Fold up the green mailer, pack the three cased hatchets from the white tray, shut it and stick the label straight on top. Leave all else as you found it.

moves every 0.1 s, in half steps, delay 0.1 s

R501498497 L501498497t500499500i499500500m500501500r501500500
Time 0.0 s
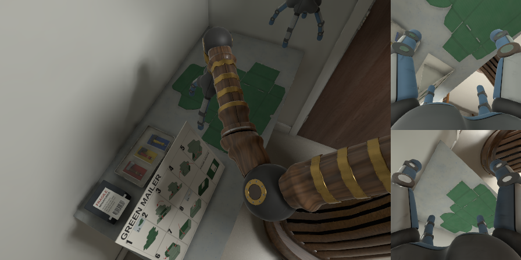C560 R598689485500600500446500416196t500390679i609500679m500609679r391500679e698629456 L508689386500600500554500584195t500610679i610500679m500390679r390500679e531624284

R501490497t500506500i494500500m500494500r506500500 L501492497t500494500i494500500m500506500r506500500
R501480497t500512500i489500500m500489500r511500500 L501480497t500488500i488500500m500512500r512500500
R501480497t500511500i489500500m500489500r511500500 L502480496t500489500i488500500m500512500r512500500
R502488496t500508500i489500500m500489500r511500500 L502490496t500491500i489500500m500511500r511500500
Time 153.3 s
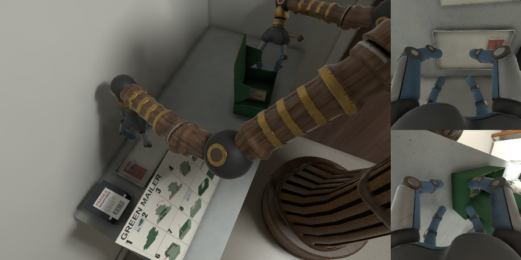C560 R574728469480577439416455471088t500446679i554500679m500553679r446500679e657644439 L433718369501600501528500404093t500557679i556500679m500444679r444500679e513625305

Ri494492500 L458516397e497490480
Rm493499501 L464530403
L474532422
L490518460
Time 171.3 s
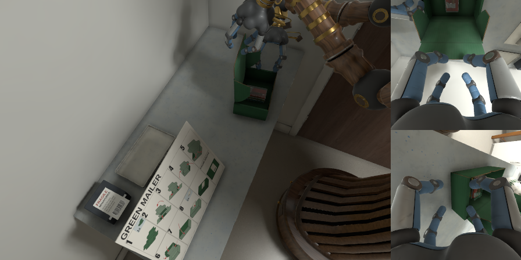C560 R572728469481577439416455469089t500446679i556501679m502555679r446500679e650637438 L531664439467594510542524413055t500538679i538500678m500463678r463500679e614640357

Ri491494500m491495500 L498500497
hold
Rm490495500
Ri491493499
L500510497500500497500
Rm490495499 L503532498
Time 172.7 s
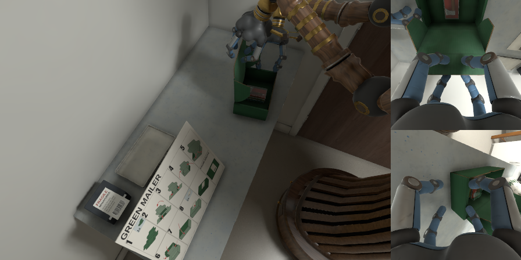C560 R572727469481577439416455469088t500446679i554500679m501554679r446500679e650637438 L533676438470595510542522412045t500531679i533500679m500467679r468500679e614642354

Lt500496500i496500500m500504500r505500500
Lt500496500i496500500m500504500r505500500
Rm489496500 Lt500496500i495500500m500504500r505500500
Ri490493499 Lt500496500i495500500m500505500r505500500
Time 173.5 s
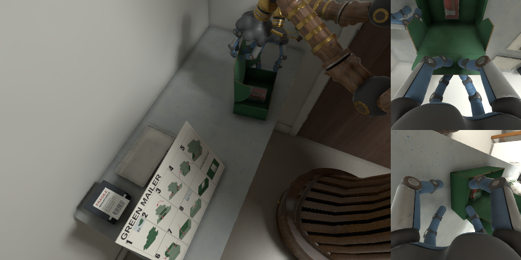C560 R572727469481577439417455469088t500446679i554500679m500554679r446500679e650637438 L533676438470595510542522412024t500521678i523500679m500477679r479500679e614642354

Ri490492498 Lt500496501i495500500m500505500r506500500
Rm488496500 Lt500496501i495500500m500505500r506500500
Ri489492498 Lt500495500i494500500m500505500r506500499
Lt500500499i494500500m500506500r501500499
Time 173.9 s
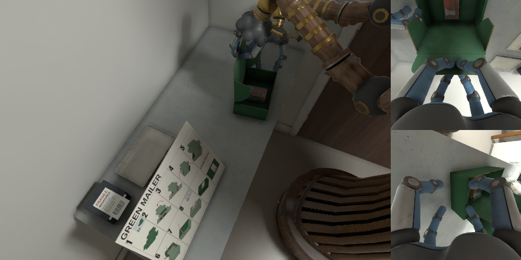C560 R572727469481577439417455469088t500446679i554500679m500553679r446500679e650637438 L533676438470595510542522412013t500516680i517500679m500483679r485500680e614642354

L500500500t500498499i498500499m500502499r504500498
Lt500488493i484500490m501515490r518501489
Rm488497499 Lt500479488i472499480m501528480r532500479
Lt500474482i463498471m501536472r539501470
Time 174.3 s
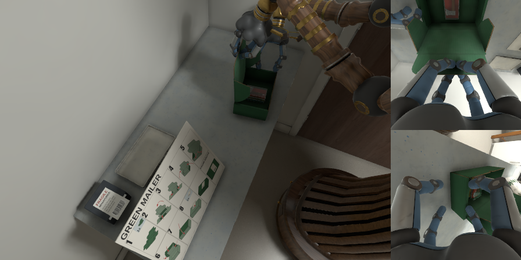C560 R572727469481577439417454469087t500446679i554500679m500553679r446500679e650637438 L533676439470595510542522412008t500514679i515501679m499486679r487499679e614642354

Li466497474
L500498497500500500500r536502472
Lt500477484i468496475
L500500497
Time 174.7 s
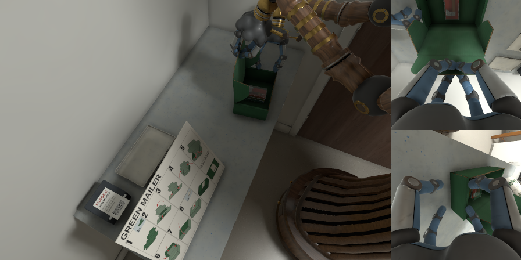C560 R572727469481577439416455469088t500446679i554500679m500553679r446500679e650637438 L533676439471595510542522412004t500511677i511502677m500488678r489498678e614642354

L503500498
L505500496
Rm488498500 L503502498
L502504499501500504500
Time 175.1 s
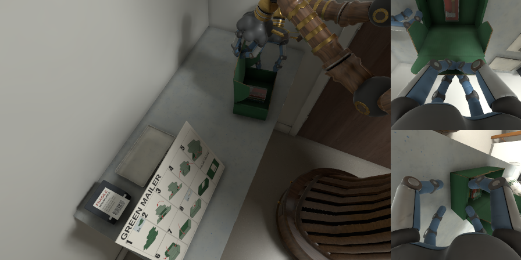C560 R572727469481577439416455469088t500446679i554500679m500553679r446500679e650637438 L534676438471595510542522412004t500511677i511502677m500488677r489498678e615643354

L502504499502500506500i469495476m500534474r536503472
Rm489498500 L503506498502500506500
L506514495505500516500
Ri490492499 L513524494510500535500
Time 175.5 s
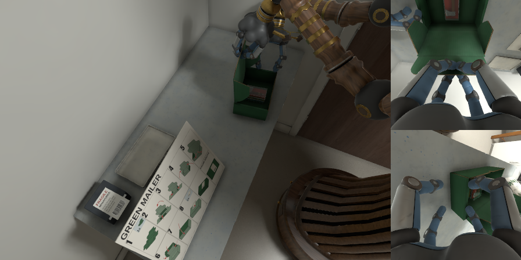C560 R572727469481577439416455469088t500446679i554500679m500553679r446500679e650637438 L534676438465593512541526413003t500511677i511502677m499488677r489498678e617645350

L518532494513500546500t500477484i469494477
L515538493516500549500i468498475r536502472
L512542496516500549500
L512542496516500549500
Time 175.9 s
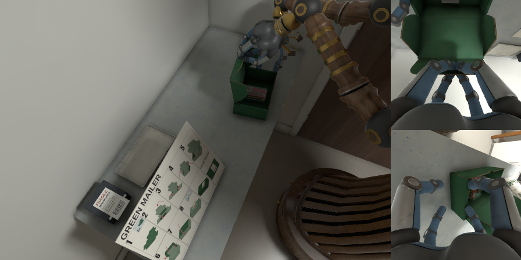C560 R573727468481577439416455469088t500446679i553500679m499554679r446500679e650636438 L536680437438576520530546416003t500511677i510501676m500488677r490498678e622654336

Ri491492499 L512542496516500549500
Ri491492499m490498501 L512540496517500550500
L512540496516502549500
Ri492492498 L511540494516502549500
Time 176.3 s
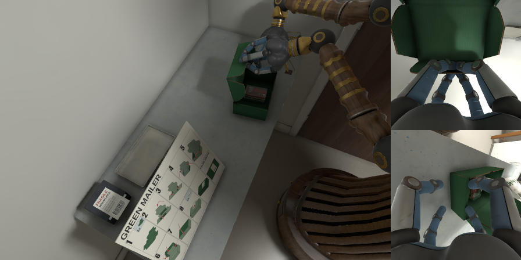C560 R572727469481577439416455469088t500446679i553500679m499553679r446500679e650636438 L538686437415546526510563423003t500511677i510501676m500489677r490498678e625661320

Rm491499500 L512530496510502533500t500488493i483499489m500518489r519501488
L510510497501502504500t500500499i499500500m500501500r501500500
L509494498494502487500t500501500i501500500m500499500r499500500
L508488497494500479500t500501499i501499499m500499499r499500499
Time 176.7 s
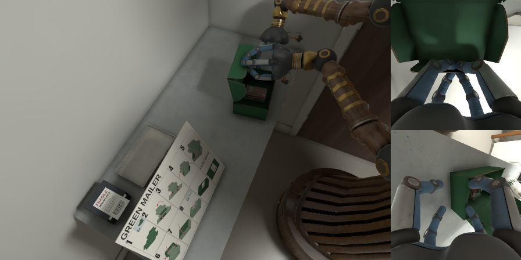C560 R572727469481577439416454469088t500446679i554500679m500554679r446500679e650637438 L540688436410532529500567426007t500513678i512502678m499487678r488499679e626662314

L508488497493500478500t500501499i501499499m501499499r499500499
L506488495493500478500t500502499i502500499m501498499r499500499
L507476489495500471500t500508501i509499501m501490501r490501500
L512458480499502460500t500514501i515499501m501482501r481502500
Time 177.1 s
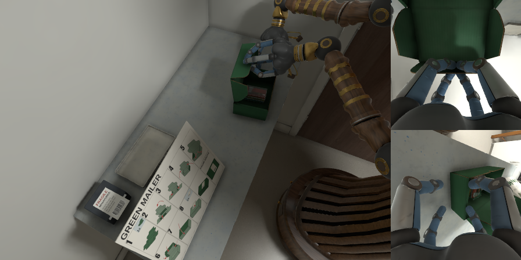C560 R572727469481577439416454469088t500446679i554500679m500554679r446500679e650637438 L543685435417549527512563423014t500517677i515501677m499483677r484498678e626662315

Rm490499500 L513446474503502452500t500518501i520499502m501478501r475502500e502496516
L509446473503500449500t500519501i521499501m500480501r479501501
L496450472506498449500t500519501i521500501m500482501r483500501
L475458471512494450500t500514500m500488501r489500501
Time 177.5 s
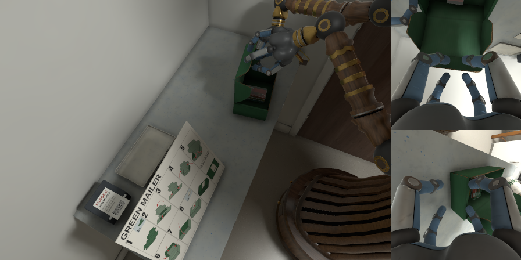C560 R572727469481577439416455469088t500446679i554500679m500554679r446500679e650637438 L545675430440574530533557425061t500540679i539500678m500459678r459500678e625661319

L461466473516490452500
L457474471516488452500t500503500
L456486473516486452500
Ri490492499 L454500477517484454500
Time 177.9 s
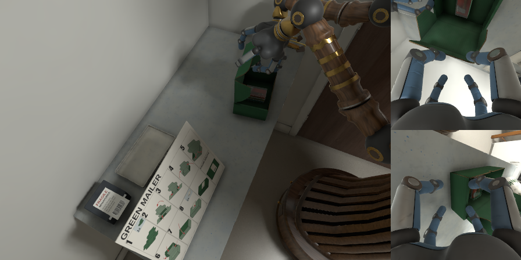C560 R572727469481577439416455469088t500446679i554500679m500554679r446500679e650637438 L539670425463586535556551434076t500548679i547500679m500453679r453500679e621658326

L455514479517482456500
L461520480515480458500
L475528481515476458500
L492538483515474458500
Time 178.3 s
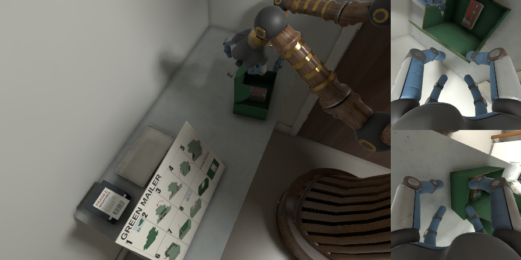C560 R572727469481577439416455469088t500446679i554500679m500554679r446500679e650637438 L531673421488590543579535449076t500548679i547500679m500452679r453500679e615655333

L509548485516476462500
L519548485520478467500
Rm489500500 L527548486529488472500e519524447
L535546490541500481500
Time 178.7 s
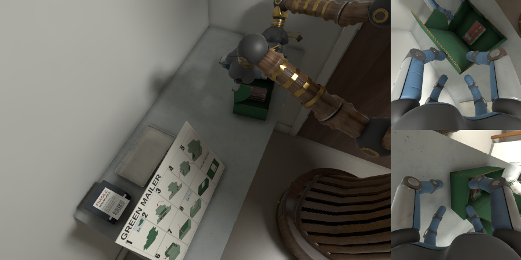C560 R572727469481577439416455469088t500446679i554500679m500554679r446500679e650637438 L534683419504584555593516468076t500548679i547500679m500452679r452500679e615656330

L543544489541506493500
L544540485532506505500
L546536484526506513500
Ri490492498m491498500 L547534486521504517500i499500500
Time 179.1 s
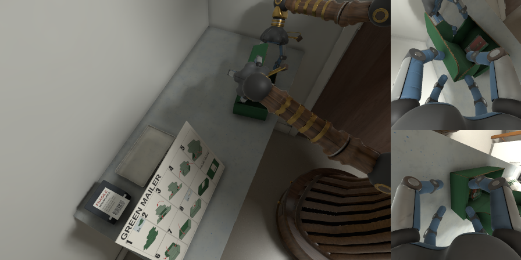C560 R572727469481577439416455469090t500446679i554500679m498555679r446500679e650637438 L544692417507565575593524470076t500548679i549499679m500452679r452500679e619665300

Rm492497500 L544530488515502516500
L528518493507502509500
Rm493497500 Li498502500
Rm493497500 Li497503499
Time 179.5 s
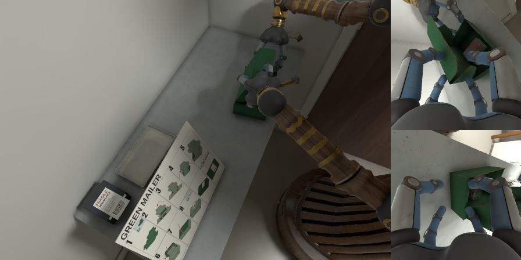C560 R572727468481577439416455469089t500446679i554500679m498555679r446500679e650637438 L550696415503561579590532472076t500548679i550498679m500452679r452500679e618665284

hold
Rm494496500 Li497503499
L502502499
hold
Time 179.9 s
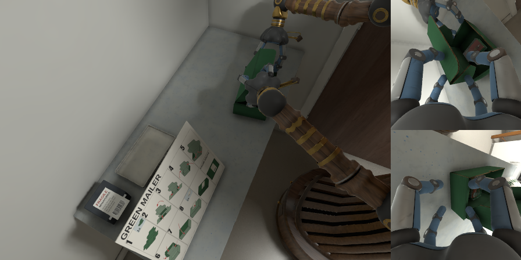C560 R572727469481577439416455469089t500446679i554500679m499555679r446500679e650637438 L550696415503561579590532472076t500548679i549499679m500452679r452500679e618665283

R501516494508502504500 Li497503500
R501512494513502520500m494495500
R502508496520502535500m495496500
R503508495518506532500m498498500 Li497502499r501500500
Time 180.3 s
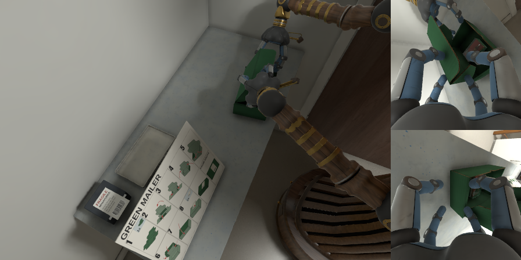C560 R572727469474577441421448468085t500446679i556501678m493551679r446500679e653640435 L550696415504561579590532471076t500548679i548500679m500452679r452500679e618665283

R505512493514512517500i486491499m505502500 Li497502499
R502518496505510496500i486490499m507503500
R499526496496506475500
R496528495492502463500i487489499 L500504500500500503500
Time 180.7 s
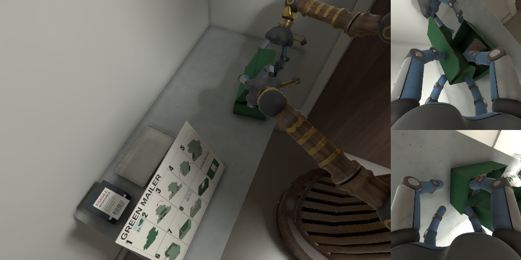C560 R573726469468576444421445471087t500446679i555502678m498553679r446500679e660647429 L550696415503561579590532471076t500548679i547501679m500452679r452500679e618665283

R498524494497502474500i486489499 L512516496503500513500e502498468
R499516493505502491500 L527528489501498524500r501500500e498496433
Ri484491497 L533524484493496531500
Ri484492497m496501501 L532514485482496532500i498501500r500499500
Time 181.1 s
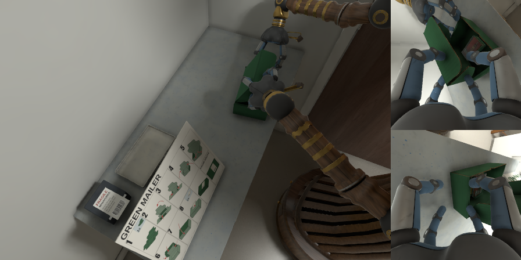C560 R573728469479577440413457475088t500446679i555499680m502553678r446500679e651638437 L554700414493562578585545472077t500548679i548501679m500452679r453500679e617665272

Ri485492497 L523504490471494531500r499500500
L512498493463490527500
R502518496 L508494494460488527500
L507494492459490525500i497501499
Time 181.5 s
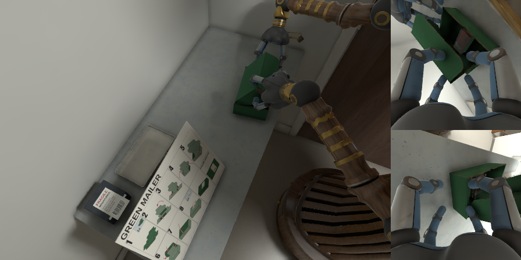C560 R573727469479577440413457475088t500446679i554499679m501554679r446500679e651639437 L556701411476574563577554466077t500548679i549500679m500452679r452500679e618665273

Ri486492497 L505494493457496523500
Rm497501501 L504496499458504521500
Ri485493496 L500498503458512518500i496500499
L498500507459520512500
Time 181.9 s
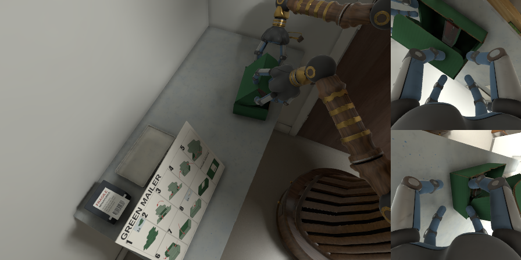C560 R573727469479577440413457475088t500446679i554499679m501554679r446500679e651638437 L557700410463584540567554449077t500548679i548500679m500452679r452500679e621666286

L496502511459524507500
R501516494507498499500 L494504512458528505500
Rm496500501 L493504513458532505500
L493504513462530504500
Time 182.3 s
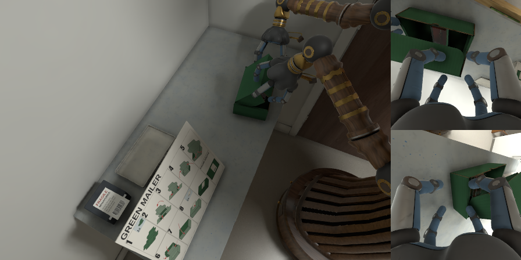C560 R573728469479577440414457475088t500446679i555500679m501554679r446500679e652639436 L557700412464591521551538423077t500548679i546500678m500452679r452500679e624664304

L495504507474518503500i499501500
Ri484493496 Li500501501
R501516492 L498504497
hold
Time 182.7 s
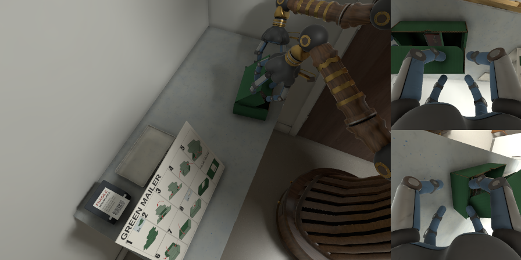C560 R573728469479577440414456475088t500446679i555500679m500554679r446500679e652639436 L556700413465593511541526413077t500548679i547500678m500452679r452500679e625662315

Rm496500501 L497504500500500500500i500500501
Ri484493496 L496520501499500496500
L494536499498500491500
L494542499497500492500
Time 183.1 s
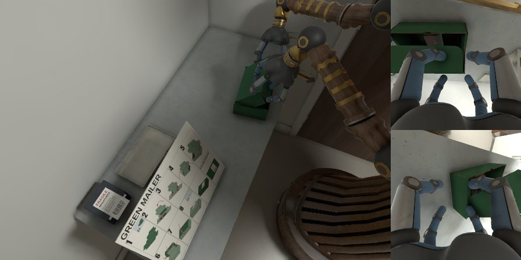C560 R573728469479577440414456475088t500446679i554500679m500554679r446500679e652639436 L556702413467594511541525412077t500548679i547501679m500452679r452500679e625662315

L496542501i500499500
Rm496500501 L499540498501500504500
Ri483493496 L505536496506500513500
L513534494508500519500i499497500
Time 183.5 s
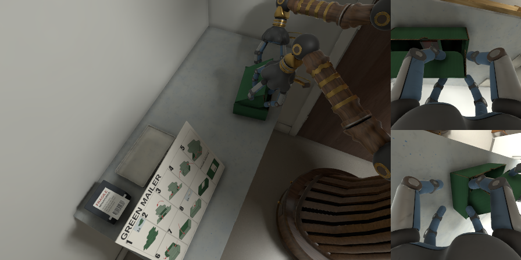C560 R573728469479577440414456475088t500446679i554500679m500554679r446500679e652639436 L556711413467594510541524412077t500548679i549502679m499452679r452500679e625662315

L519530492509500524500
L521522491i498496500
R501516494 L521516491500500500500m505505499
R501500502512494499500 L518510494m506509499
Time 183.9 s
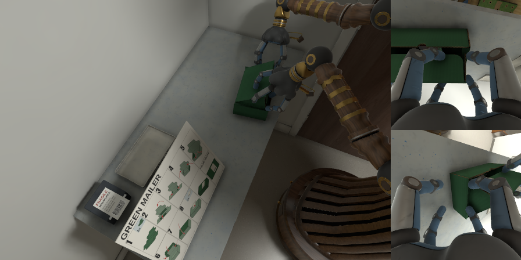C560 R573727469479577440414456474089t500446679i554500679m499554679r446500679e652639436 L559715412455588515538534414084t500548679i548500679m492444680r452500679e625664304

R502482509519490498500t500502500i490496498m498497500r502500500 L516510495m511513498
R505466516529492495500t500508500i499499500m502492500r508500500 L515512493496500495500m508512497
R511452517535498496500t500512500i509504502m503487499r512500500 L518514491498500494500i497498499m509511497
R517448505532504502500t500512500i509504502m502487500r512500500 L518514491497502492500m508510497
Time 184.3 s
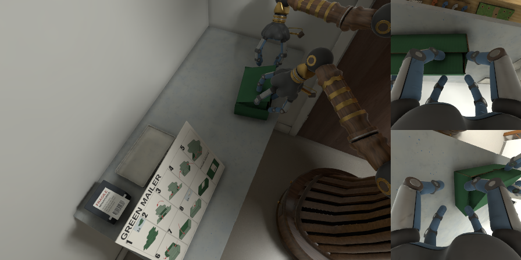C560 R574723473483586451414463464079t500451679i547497677m499550679r450500679e654643432 L562717411458590514539532414078t500548679i549500680m498451679r452500679e625665303

R517450489527508512500t500512500m501487500r512500500 L512514493497502492500i498500499
R516452482522510518500t500512500m500488500r512500500 L506516495497500490500i500501500
R516452482522510521500t500512500m500487500r513500500 L505518496497500490500i501502500m502503500
R520444480524512524500t500503499i492500499m500493498r506500498 L503520498496500488500m500501500
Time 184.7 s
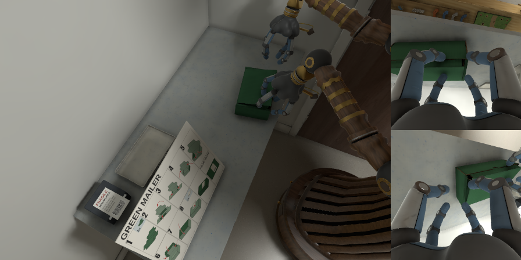C560 R577712472472592471415462462048t500467679i553500679m500534679r465500679e666654418 L565721410464592512541527413072t500548679i546499679m504457677r452500679e625665303

R521438475525514526500t500501500i499500500m500498499r502500499 L503522498494500487500
R516454482518510519500t500502500i495500500m500497500r503500500 L503514498497500490500i501500500m499499501
Ri492500501 Lm499498501
R499498498500500503500t500503500i489500500 L500484497499500498500m498496501
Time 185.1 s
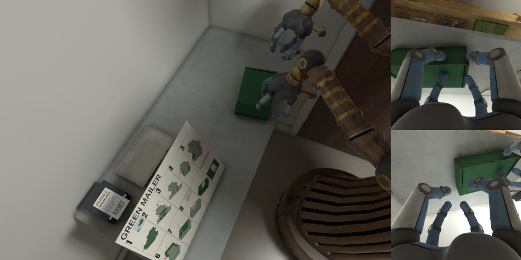C560 R580702469457589488419456462038t500471679i549500679m500529679r471500679e680662404 L566724410471595510543522412072t500548679i548500679m503456678r451500679e625664306

Ri488500500r502500500 L498462497498500497500m497496501r502500500
Ri487500500 L500446497r501500500
Ri488500500 L505440493502500499500t500498500i499500500m499501500r502500500
Rt500506497i492500496m500491495r510500495 L481430476516500495500t500492500i493500500m500508500r507500500
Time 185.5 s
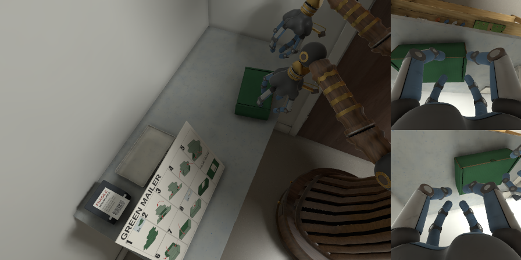C560 R580702470456589487419455463034t500473679i532500679m500527679r473500679e680662403 L566714410472596509543521412075t500548679i548500679m500453679r452500679e625664307

Rt500500501i498500500m501500500r501500500 L448426457532500492500t500488500i488500500m500512500r512500500
Rt500499501i497500501m500502501r498500501 L452450462528500493500t500488500i488500500m500512500r512500500
L478480482t500487500i488500500m500512500r512500500
Ri497500500 L496498498503500500500t500495500i492500500m500507500
